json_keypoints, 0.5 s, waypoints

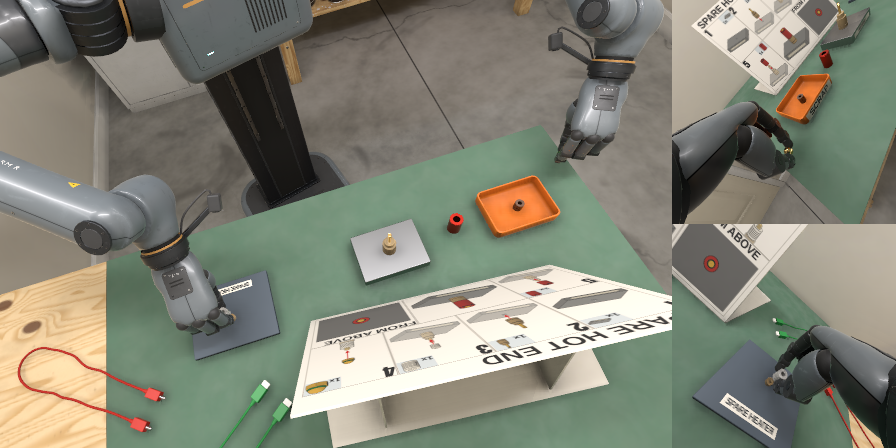R 517 -279 52, 5 -1 -100, 98 -17 5, 2, tips 16 32 123, 24 58 125, 6 44 71, -13 40 63. L 583 397 41, 3 -4 -100, -72 69 -5, 1, tips 17 -33 123, 24 -57 125, 6 -45 65, -14 -43 58. Base. Camera 782 -133 653, -45 14 -88, 50 86 -11
{"right": {"points": [511.1, -277.6, 171.8, 506.4, -277.4, 51.4, 528.0, -281.2, 52.6], "thumb": [15.6, 32.4, 123.3], "index": [24.5, 57.9, 124.9], "middle": [5.6, 43.8, 71.4], "ring": [-13.2, 40.2, 63.2]}, "left": {"points": [579.5, 402.1, 161.0, 575.1, 404.4, 40.7, 590.4, 389.9, 41.7], "thumb": [17.1, -33.5, 123.3], "index": [24.4, -57.4, 124.7], "middle": [5.6, -44.8, 65.1], "ring": [-13.5, -42.8, 57.7]}, "base": [0.0, 0.0, 0.000]}

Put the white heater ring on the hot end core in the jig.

{"right": {"points": [520.7, -214.6, 236.7, 516.6, -215.6, 116.4, 536.9, -217.6, 117.4], "thumb": [18.1, 42.6, 120.4], "index": [23.5, 47.9, 121.4], "middle": [5.6, 43.9, 65.9], "ring": [-13.2, 41.2, 57.8]}, "left": {"points": [579.4, 402.5, 161.0, 575.5, 404.4, 40.7, 589.9, 390.6, 41.6], "thumb": [18.1, -39.8, 121.4], "index": [23.5, -51.2, 122.6], "middle": [5.6, -44.8, 64.8], "ring": [-13.6, -42.8, 57.4]}}
